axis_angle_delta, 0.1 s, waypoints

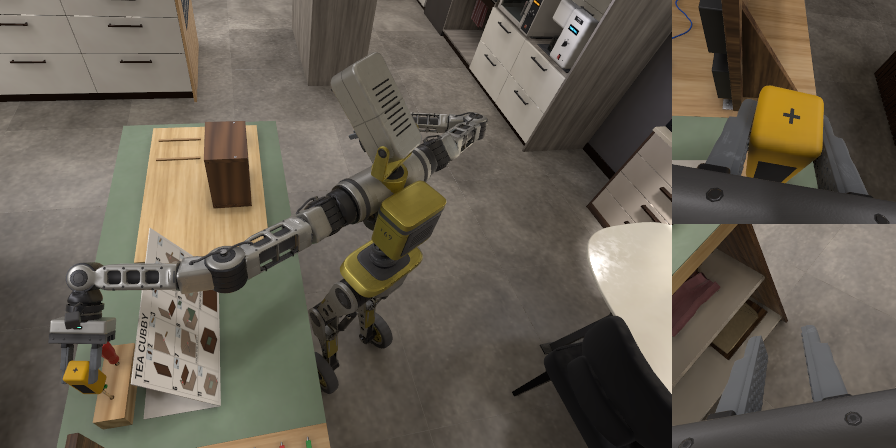R 464 -297 992, 70 23 -67, 31 -95 0, 29. L 60 863 1121, -64 50 -58, 62 78 -1, 42. Base. Camera -439 701 2019, 43 -47 -77, -64 -76 11

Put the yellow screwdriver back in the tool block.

right position: 0.0 -0.1 0.0; rotation: -0.52 0.81 -0.27 0.1
left position: 0.0 0.0 -0.1; rotation: 0.43 0.90 0.06 0.1; gripper: 3.2
base: 0.0 0.0 0.0
